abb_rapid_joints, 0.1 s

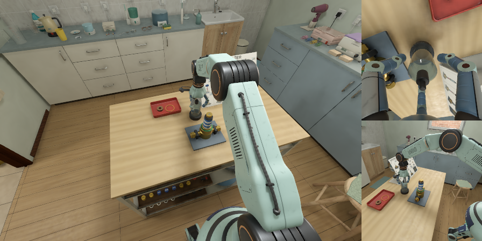R joints 8 55 61 1 58 39, 638 -94 904, 0 0 -100, 67 -74 0, 74, tips 0 -45 147, 39 23 147, -39 22 147. Torso joints 306. Base. Camera 43 187 1553, 60 -19 -77, -30 -96 0
MoveAbsJ [8.2,55.0,61.4,0.7,58.0,39.4], vmax, fine, tool0;
g_MoveTo 74.0;
Set_thumb [0.0,-45.1,146.7];
Set_index [39.1,22.5,146.8];
Set_middle [-39.0,22.3,146.6];
Set_torso [306.0];
Set_base [0.0,0.0,0.0];

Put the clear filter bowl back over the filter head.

g_MoveTo 51.1;
Set_thumb [0.0,-33.1,146.7];
Set_index [28.6,16.9,146.8];
Set_middle [-29.5,16.6,146.6];
Set_base [-0.2,0.0,0.0];
